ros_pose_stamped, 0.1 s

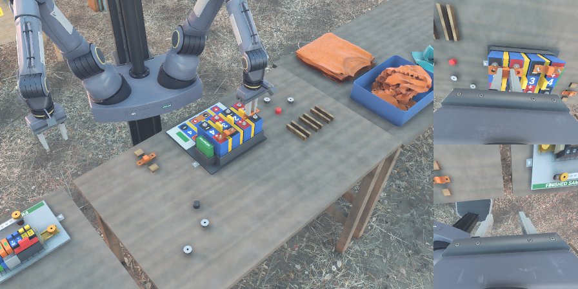R 371 -365 216, 1 0 -100, 34 -94 0, 57. L 418 320 171, 0 0 -100, 33 -94 0, 15. Base. Camera 1472 -210 1213, -65 24 -72, 35 94 0
right_pose: {position: {x: 0.3706, y: -0.3652, z: 0.2162}, orientation: {x: -0.985, y: -0.171, z: -0.004, w: 0.001}}
right_gripper: {position: 0.0569}
left_pose: {position: {x: 0.4182, y: 0.3197, z: 0.1715}, orientation: {x: 0.986, y: 0.169, z: 0.000, w: 0.002}}
left_gripper: {position: 0.0149}
base: {forward: 0.0000, left: 0.0000, turn_left: 0.000}

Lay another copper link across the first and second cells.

right_pose: {position: {x: 0.3705, y: -0.3653, z: 0.2162}, orientation: {x: -0.985, y: -0.171, z: -0.004, w: 0.001}}
left_pose: {position: {x: 0.4182, y: 0.3199, z: 0.1682}, orientation: {x: 0.986, y: 0.169, z: 0.000, w: 0.002}}
left_gripper: {position: 0.0000}
base: {forward: 0.0000, left: 0.0001, turn_left: -0.001}
